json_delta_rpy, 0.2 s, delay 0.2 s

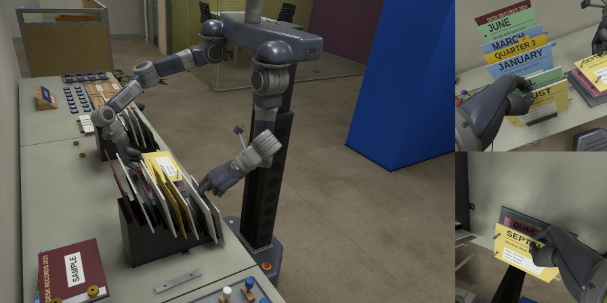R 441 -12 107, -86 38 -35, 37 -2 -93, 0, tips 23 68 108, 21 79 126, 3 76 128, -10 38 59, -21 38 55. L 329 316 162, 3 -37 -93, -100 -4 -2, 8, tips 21 -64 111, 21 -89 125, 4 -87 125, -10 -38 58, -21 -37 55. Base. Camera 742 1070 795, -45 -74 -49, -87 48 6

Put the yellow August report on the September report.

{"right": {"position": {"x": 0.2, "y": 0.1, "z": -3.9}}, "left": {"position": {"x": -1.4, "y": 0.7, "z": -9.5}, "middle": {"middle_x": 1.0, "middle_y": 0.0, "middle_z": 0.3}}}
